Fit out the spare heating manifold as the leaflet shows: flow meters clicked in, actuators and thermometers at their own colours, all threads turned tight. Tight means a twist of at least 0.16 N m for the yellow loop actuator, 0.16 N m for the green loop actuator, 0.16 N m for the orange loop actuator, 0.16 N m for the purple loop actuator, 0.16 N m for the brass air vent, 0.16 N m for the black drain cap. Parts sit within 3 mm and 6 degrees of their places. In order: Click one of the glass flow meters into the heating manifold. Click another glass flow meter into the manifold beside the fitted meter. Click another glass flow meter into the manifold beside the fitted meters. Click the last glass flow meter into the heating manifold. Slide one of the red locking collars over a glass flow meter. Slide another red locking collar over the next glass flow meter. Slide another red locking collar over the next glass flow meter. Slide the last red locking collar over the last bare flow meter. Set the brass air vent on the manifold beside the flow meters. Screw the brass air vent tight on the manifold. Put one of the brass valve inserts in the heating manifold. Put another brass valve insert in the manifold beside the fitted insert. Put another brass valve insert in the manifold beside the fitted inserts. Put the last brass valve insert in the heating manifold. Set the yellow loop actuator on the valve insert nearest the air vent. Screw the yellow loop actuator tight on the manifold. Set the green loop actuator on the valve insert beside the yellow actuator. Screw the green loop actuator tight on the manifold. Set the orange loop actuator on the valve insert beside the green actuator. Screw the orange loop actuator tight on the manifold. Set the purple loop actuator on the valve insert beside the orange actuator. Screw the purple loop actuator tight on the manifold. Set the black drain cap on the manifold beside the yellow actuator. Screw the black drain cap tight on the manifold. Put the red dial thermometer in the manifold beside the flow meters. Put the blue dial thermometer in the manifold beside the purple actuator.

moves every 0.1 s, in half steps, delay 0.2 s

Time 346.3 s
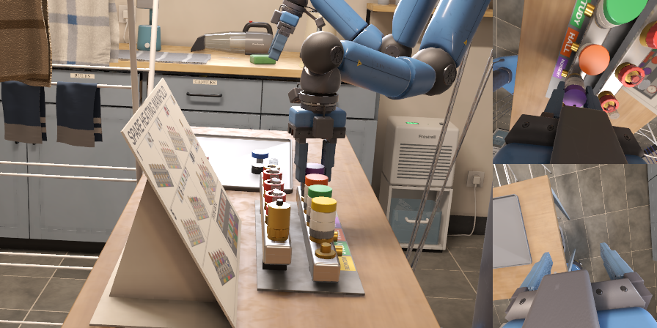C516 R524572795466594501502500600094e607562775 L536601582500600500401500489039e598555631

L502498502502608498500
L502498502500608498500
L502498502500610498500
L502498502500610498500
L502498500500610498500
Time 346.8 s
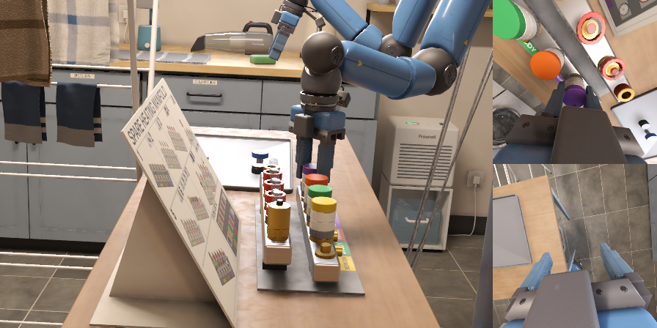C516 R524572795466594501502500600094e607562775 L536601582499600500440500580039e599555631

L502498500500610498500
L502498500500608498500
L502498500500608498500
L502498500498610498500
L502498500498610498500
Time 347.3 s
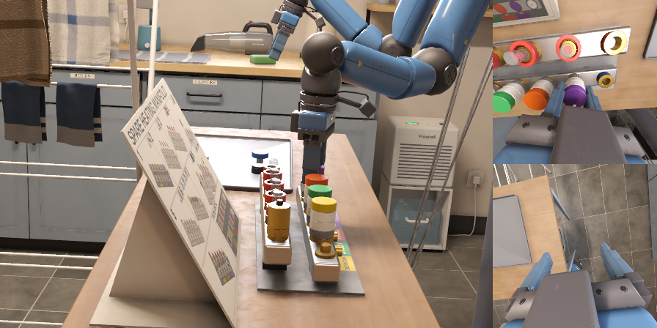C516 R524572795466594501502500600094e607562775 L536601582499600500539500592039e598555631

L502498500498610498500
L502498500498610498500
L502498500498610500500
L502498500498608500500
L502496500498608500500
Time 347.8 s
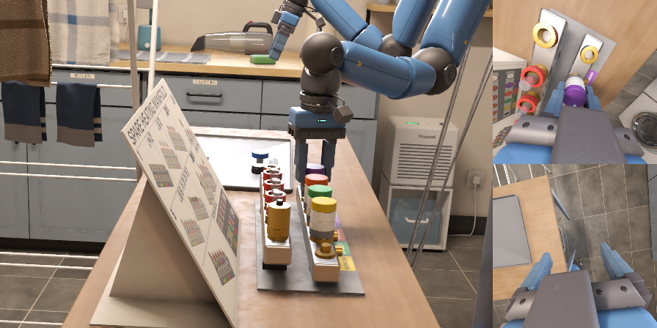C516 R524572795466594501502500600094e607562775 L536601582500600501599500513039e598555631

L502496500498584500500
L502496500498540500500
hold
L502496500498502500500
hold
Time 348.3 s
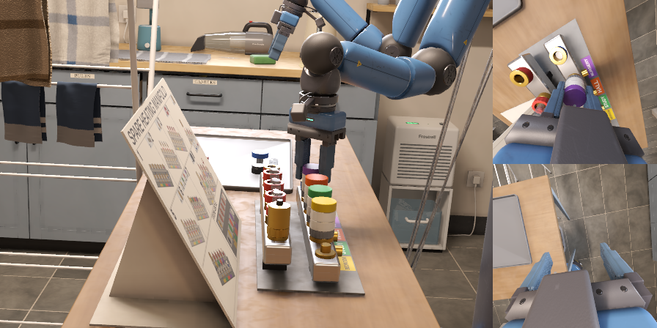C516 R524572795466594501502500600094e607562775 L536601582500600500579500438039e598555631

hold
L502496500498500500510
hold
hold
hold
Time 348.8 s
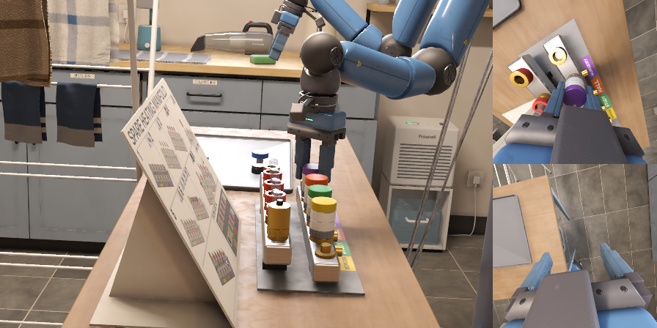C516 R524572795466594501502500600094e607562775 L536601582500600500578500437039e598555631

L500500502500476500500
L498500500500434500500
L498500500500406500500
L500500500500398500500
L502500500500398500500
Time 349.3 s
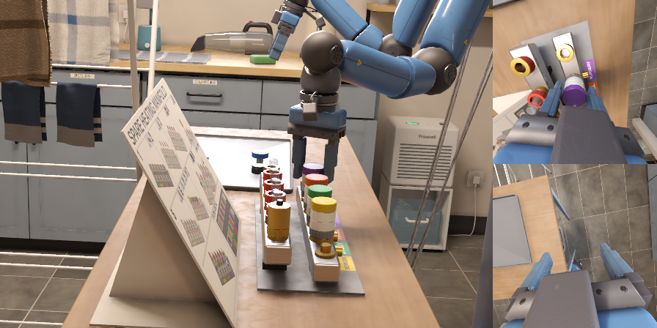C516 R524572795466594501502500600094e607562775 L537601582500600500594500466049e598555631

L502500500500398500500
L500500500500398500500
L500500500500398500500
L500498500498398500500
L500500500500396500500
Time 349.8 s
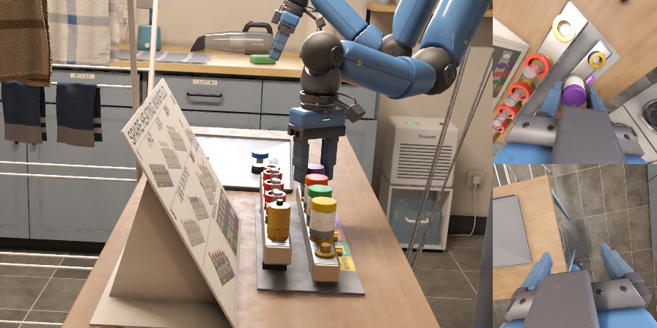C516 R524572795466594501502500600094e607562775 L537601582500600500581500559049e598555631

L500500500500398500500
L502498500500398500500
L502498500500398500500
L500500500500396500500
L500500500500396500500
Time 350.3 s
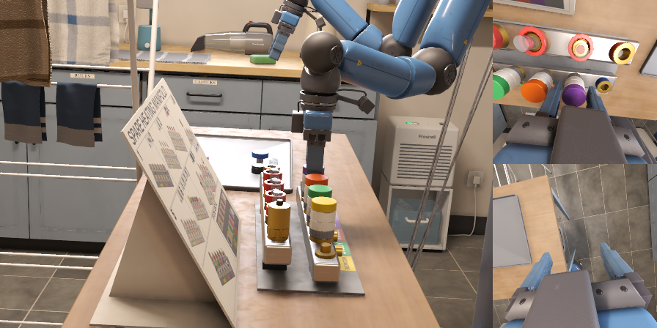C516 R524572795466594501502500600094e607562775 L537601582500600500496500600049e598555631

L500500500500398500500
L500500500500398500500
L500498500500398500500
L500498500500398500500
L500500500500398500500
